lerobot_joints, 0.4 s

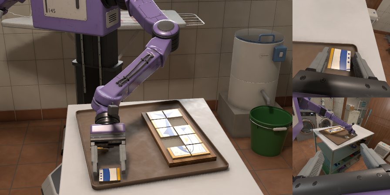R joints 137 128 52 142 115 78 -101, 322 -207 305, 22 95 -23, 93 -13 34, 94. L joints 58 54 102 72 4 51 68, 693 478 29, 72 39 -58, 48 -88 0, 63. Torso joints 790. Camera 1464 895 643, -84 -34 -42, -38 93 1
{"right_j1.pos": 136.8, "right_j2.pos": 128.3, "right_j3.pos": 51.8, "right_j4.pos": 142.5, "right_j5.pos": 115.5, "right_j6.pos": 77.5, "right_j7.pos": -100.6, "right_grip.pos": 100, "left_j1.pos": 57.5, "left_j2.pos": 54.2, "left_j3.pos": 102.4, "left_j4.pos": 71.6, "left_j5.pos": 4.2, "left_j6.pos": 50.6, "left_j7.pos": 67.9, "left_grip.pos": 67, "t1.pos": 789.6}

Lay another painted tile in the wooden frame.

{"right_j1.pos": 136.8, "right_j2.pos": 128.2, "right_j3.pos": 51.8, "right_j4.pos": 142.4, "right_j5.pos": 115.5, "right_j6.pos": 77.4, "right_j7.pos": -100.6, "right_grip.pos": 100, "left_j1.pos": 57.9, "left_j2.pos": 54.4, "left_j3.pos": 102.3, "left_j4.pos": 71.9, "left_j5.pos": 4.6, "left_j6.pos": 50.9, "left_j7.pos": 67.5, "left_grip.pos": 49, "t1.pos": 789.5}
